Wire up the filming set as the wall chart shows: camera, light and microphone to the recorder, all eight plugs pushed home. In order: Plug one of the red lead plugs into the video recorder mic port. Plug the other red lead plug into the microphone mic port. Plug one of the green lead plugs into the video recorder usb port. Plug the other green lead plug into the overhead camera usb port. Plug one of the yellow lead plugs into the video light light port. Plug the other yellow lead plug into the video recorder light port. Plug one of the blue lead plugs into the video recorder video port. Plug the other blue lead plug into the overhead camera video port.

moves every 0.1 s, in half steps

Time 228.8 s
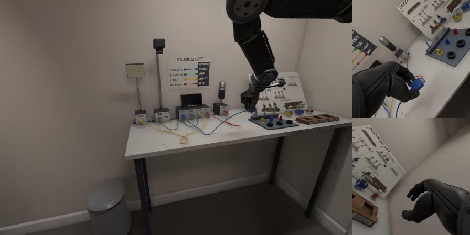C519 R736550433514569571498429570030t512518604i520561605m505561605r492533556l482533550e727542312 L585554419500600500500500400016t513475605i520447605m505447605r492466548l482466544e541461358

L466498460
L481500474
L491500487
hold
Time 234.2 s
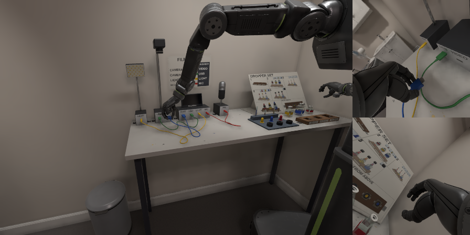C519 R727550477515569571499429570030t512518604i520561605m505561605r492533556l482533550e718542356 L486567440500600500598500521016t512475605i520447605m505447605r492465547l482465543e532464403

hold
L503500499
hold
L500506512502500501500t502476491i498512496m500513494r499499500
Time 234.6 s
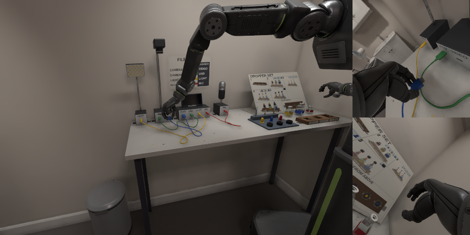C519 R727550477515569571499429570030t512518604i520561605m505561605r492533556l482533550e718542356 L486567440500600500598500521016t512475605i520447605m505447605r492465547l482465543e532465403

L495516535
L493526557503502502500
L489532574502502504500t502475490
L489532578504502505500
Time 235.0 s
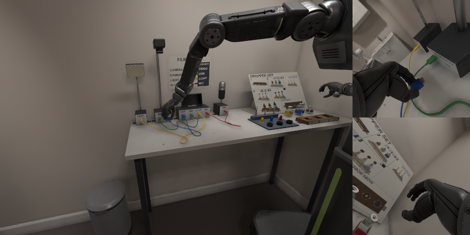C519 R727550477515569571499429570030t512518604i520561605m505561605r492533556l482533550e718542356 L484572449499600501598501520015t512475605i519447605m506447605r491464547l481465543e533471407

L488528575
L489520566
L491512556
L494508539
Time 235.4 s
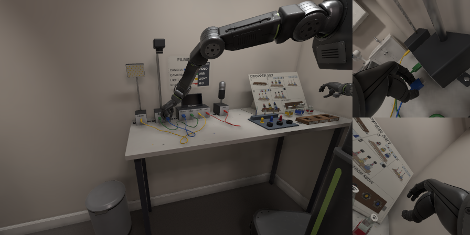C519 R727550477515569571499429570030t512518604i520561605m505561605r492533556l482533550e718542356 L483575459498600502598501520015t512475604i519447605m506447605r491464547l481465543e535481414

hold
L499500509
hold
hold
hold
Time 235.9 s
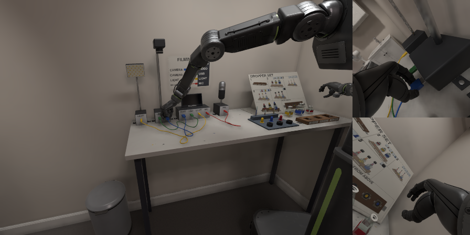C519 R727550477515569571499429570030t512518604i520561605m505561605r492533556l482533550e718542356 L482576462498600502598502520015t512475604i519447605m506447605r491464547l481465543e536483416

hold
L503498499502498501500
L502496501502494501500
L501496503
L500496504502496501500
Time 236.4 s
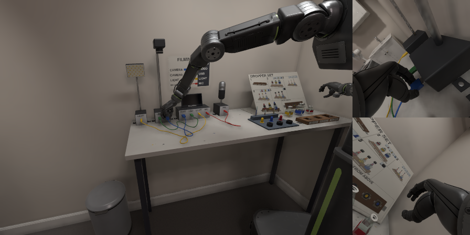C519 R727550477515569571499429570030t512518604i520561605m505561605r492533556l482533550e718542356 L482576462497600503598502522015t512475604i519447605m506447605r491464547l481465543e536483416

L500498504
L501498506502498501500
L501498506502498501500
L501498506503496502500
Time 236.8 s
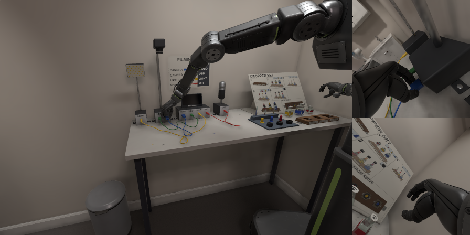C519 R727550477515569571499429570030t512518604i520561605m505561605r492533556l482533550e718542356 L482576463497600504597502523015t511475604i519447605m506447605r491464547l481465543e537484417

L501500506504496500500t504475491
L501500506504496500500
L501500506504498500500
L500498507504498500500
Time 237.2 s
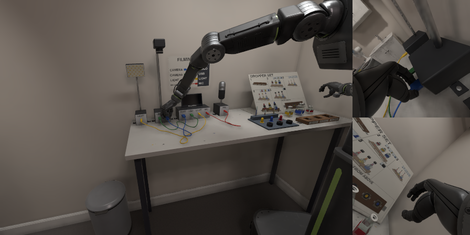C519 R727550477515569571499429570030t512518604i520561605m505561605r492533556l482533550e718542356 L481576464496600505597502525015t511475605i519447605m506447605r491464547l481465543e537485417

hold
hold
Lt506475490m499514493
hold
hold
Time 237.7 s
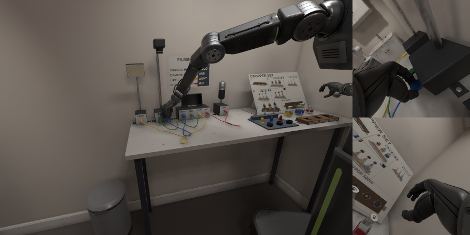C519 R727550477515569571499429570030t512518604i520561605m505561605r492533556l482533550e718542356 L481576464496600506597502526015t510475605i519448605m506447605r491464547l481465543e537485418

L503498507502500501500t508471487i499513495m498515492
L504498509t508470487m498516492
L503498511504498500500
L503500511
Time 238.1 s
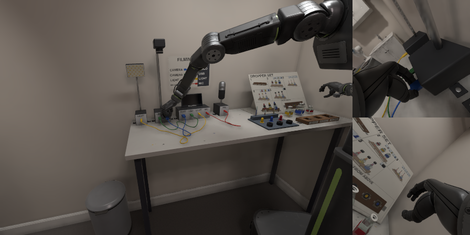C519 R727550477515569571499429570030t512518604i520561605m505561605r492533556l482533550e718542356 L481576464496600507596502526015t510475604i519448605m506447605r491464547l481465543e537485418

L501500513506498502500
L501500513
L502500515506500502500
L502500515506498499500
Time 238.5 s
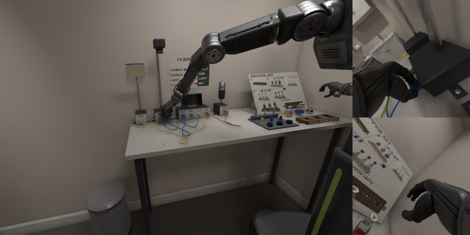C519 R727550477515569571499429570030t512518604i520561605m505561605r492533556l482533550e718542356 L481576465495599509596502527015t509475604i519448605m507447605r491464547l481465543e537485418

L503500518506498499500t511470487m498517492
L503500518506498499500
L504498519506498502500
L503500518506498502500t507470486m498515493
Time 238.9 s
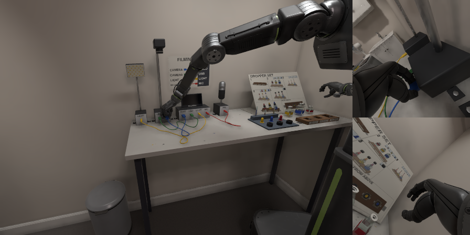C519 R727550476515569571499428570030t512518604i520561605m505561605r492533556l482533550e718542356 L481576466495599511596502529015t509475604i519448605m507447605r491464547l481465543e537486418

L502500515504498500500
hold
hold
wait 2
L503500507497504501500t505484495i500507498m499508497
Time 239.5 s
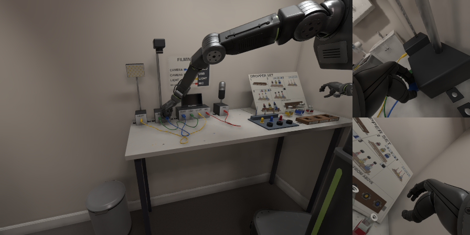C519 R727550476515569571499428570030t512518604i520561605m505561605r492533556l482533550e718542356 L481576466495599512595501530015t507474604i519448605m506446605r491464547l481465543e537486418

L503500502494508498500t501500500i500501500m500501500
L503500502494508498500t500501500i500499500m500499500
L504500500496506500500t500501500i500499500m500499500
Lt501501500i500498500m500498500
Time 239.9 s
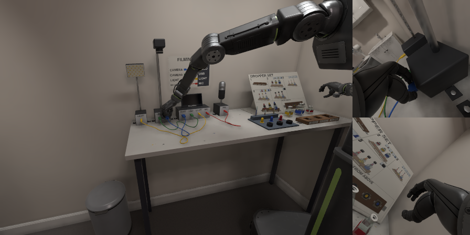C519 R727550477515569571499429570030t512518604i520561605m505561605r492533556l482533550e718542356 L481576467496599509596502526019t506476604i519445605m506444606r491464547l481465543e537486418

L504496498t501502500i500498500m500498500
L503490495t503508500i500492499m500493499r500500502l500501503
L503484492t504507500i500491499r500501503
L502474489i500495500m500496499r500502506l501501505
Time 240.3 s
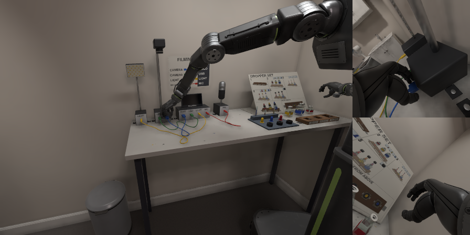C519 R727550477515569571499429570030t512518604i520561605m505561605r492533556l482533550e718542356 L481575467495600509597502526031t509482604i519438605m506438605r491465549l481466545e537485418

L504464486t503501500i501500500m500499500
L507454481i501502501r500500503l500500502
L507444474r500500502l500500501
L510436466l500500501
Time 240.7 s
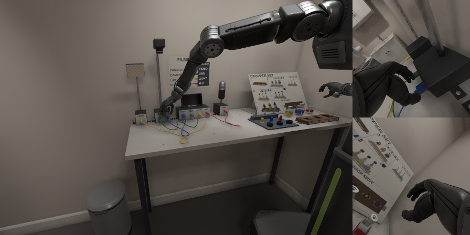C519 R727550477515569571499429570030t512518604i520561605m505561605r492533556l482533550e718542356 L482569464495599509597502526033t512483604i520438605m506437605r491466554l482466548e535478413

L512434455r500500502
L519444448
L526454441l501500501
L537460431
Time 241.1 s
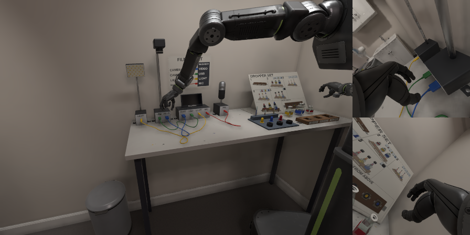C519 R727550477515569571499429570030t512518604i520561605m505561605r492533556l482533550e718542356 L484560457495599509597503526033t512483604i520438606m506437605r491466555l482466549e533468406

L544460419e499432438
L551458407l500501501
L555456402
L553458401
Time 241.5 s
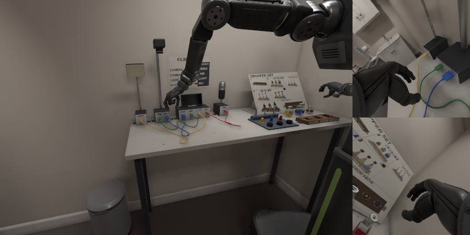C519 R727550477515569571499429570030t512518604i520561605m505561605r492533556l482533550e718542356 L491554445495599509597503526033t512483604i520438606m506437605r491466556l482467550e533456395

L549460408
L545464417
L540468428
L535472437
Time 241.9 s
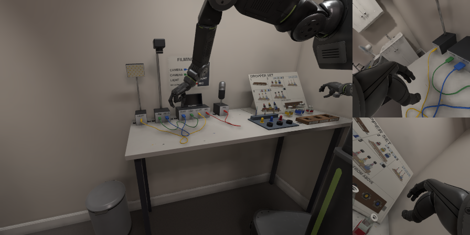C519 R727550477515569571499429570030t512518604i520561605m505561605r492533556l482533550e718542356 L499547430495599509597503526033t512483604i520438606m506437605r491466556l482467550e536445386

L530476448
L521484463
L512490481
hold
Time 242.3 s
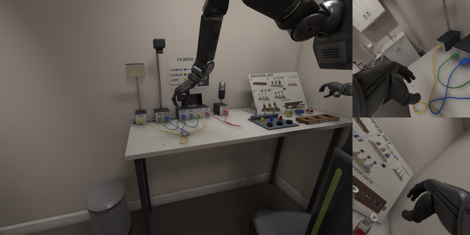C519 R727550477515569571499429570030t512518604i520561605m505561605r492533556l482533550e718542356 L503544423495599509597502526033t512483604i520438606m506437605r491466556l482467550e538441382

hold
hold
hold
hold
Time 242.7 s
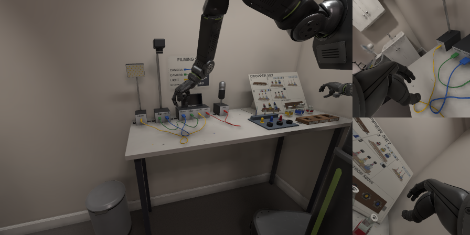C519 R727550477515569571499429570030t512518604i520561605m505561605r492533556l482533550e718542356 L503544423496599509597502526033t512483604i520438606m506437605r491466556l482467550e539441382

hold
hold
hold
hold
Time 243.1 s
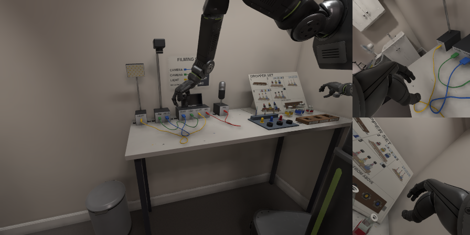C519 R727550477515569571499429570030t512518604i520561605m505561605r492533556l482533550e718542356 L503544423496600509597502526033t512483604i520438606m506437605r491466556l482467550e539441382

hold
hold
hold
hold
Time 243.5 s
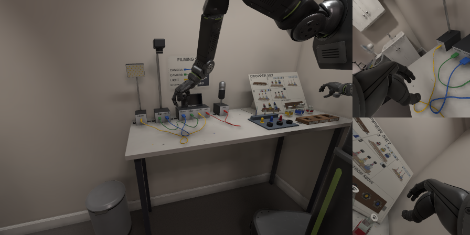C519 R727550477515569571499429570030t512518604i520561605m505561605r492533556l482533550e718542356 L503544423496600509597502526033t512483604i520438606m506437605r491466556l482467550e539441382

done
